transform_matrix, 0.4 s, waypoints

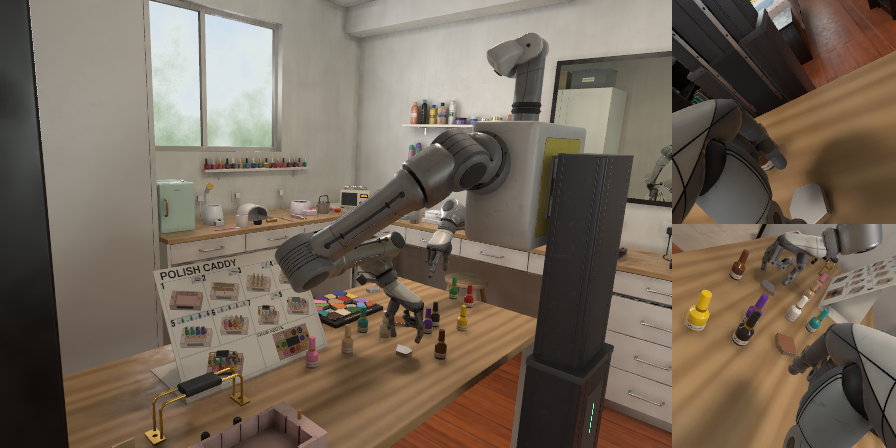R 408 -256 127, -1 3 -100, -9 100 3, 73, tips 9 -10 133, 16 112 134, 7 47 81, -11 43 71. L 258 135 56, -3 -1 -100, 95 31 -3, 34, tips 13 -17 134, 16 -85 136, 6 -47 80, -11 -43 71. Base. Camera -408 1081 579, 70 -69 -19, -70 -71 3
right matrix: -0.996 -0.089 -0.009 0.408 -0.089 0.996 0.026 -0.256 0.007 0.027 -1.000 0.127; gripper: 0.073; thumb: 0.009 -0.010 0.133; index: 0.016 0.112 0.134; middle: 0.007 0.047 0.081; ring: -0.011 0.043 0.071
left matrix: -0.306 0.952 -0.027 0.258 0.952 0.306 -0.007 0.135 0.002 -0.028 -1.000 0.056; gripper: 0.034; thumb: 0.013 -0.017 0.134; index: 0.016 -0.085 0.136; middle: 0.006 -0.047 0.080; ring: -0.011 -0.043 0.071
base: 0.000 0.000 0.000

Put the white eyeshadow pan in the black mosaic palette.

right matrix: -0.996 -0.089 -0.009 0.407 -0.089 0.996 0.025 -0.255 0.007 0.025 -1.000 0.127; gripper: 0.072; thumb: 0.009 -0.009 0.133; ring: -0.011 0.043 0.072
left matrix: -0.298 0.954 -0.028 0.259 0.954 0.298 -0.006 0.138 0.003 -0.028 -1.000 0.018; index: 0.016 -0.085 0.135; ring: -0.011 -0.043 0.072
